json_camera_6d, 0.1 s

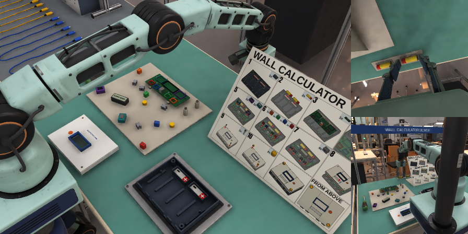R 260 -96 1126, 10 63 77, -65 -55 53, 61. Base. Camera 790, 0 -68 -73
{"arm": {"position": [0.260, -0.096, 1.126], "rotation": [-0.757, 0.549, -0.354, -0.646, -0.549, 0.531], "gripper": 0.061}, "base": [0.000, 0.000, 0.000]}

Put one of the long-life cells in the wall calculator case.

{"arm": {"position": [0.260, -0.097, 1.125], "rotation": [-0.758, 0.545, -0.359, -0.646, -0.553, 0.526], "gripper": 0.039}, "base": [0.000, 0.000, 0.000]}
